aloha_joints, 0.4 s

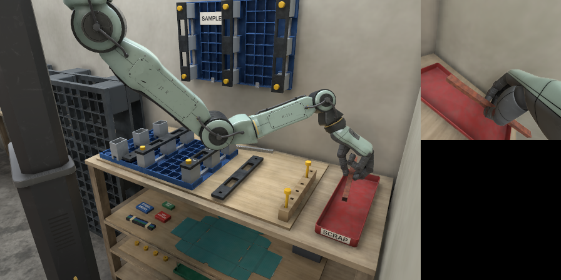R joints 23 37 70 -23 -79 40, 714 -339 949, -1 2 -100, 43 -90 -2, 9, tips 19 42 148, 31 70 149, 8 71 149, -13 52 68. Torso joints 705. Base. Camera -136 -790 1447, 51 76 -40, 83 -56 -3
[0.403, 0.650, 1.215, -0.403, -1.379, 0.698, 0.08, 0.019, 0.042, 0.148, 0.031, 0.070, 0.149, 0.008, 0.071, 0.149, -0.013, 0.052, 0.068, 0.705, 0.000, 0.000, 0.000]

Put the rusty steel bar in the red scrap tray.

[0.416, 0.727, 0.867, -0.490, -1.155, 0.898, 0.00, 0.021, 0.062, 0.141, 0.029, 0.060, 0.146, 0.008, 0.061, 0.144, -0.013, 0.051, 0.068, 0.705, 0.000, 0.000, 0.000]
